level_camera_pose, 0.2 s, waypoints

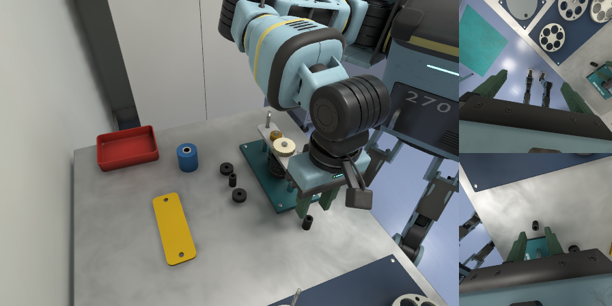R 148 423 294, 0 100 -1, -93 0 -36, 37. L 366 274 159, 0 100 0, -78 0 63, 110. Base. Camera 491, 0 71 71, 100 -1 0
R537606323500600499407500464037 L592569290500600500422500563110 B500500500

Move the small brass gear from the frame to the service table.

R536595327500600499407500464037
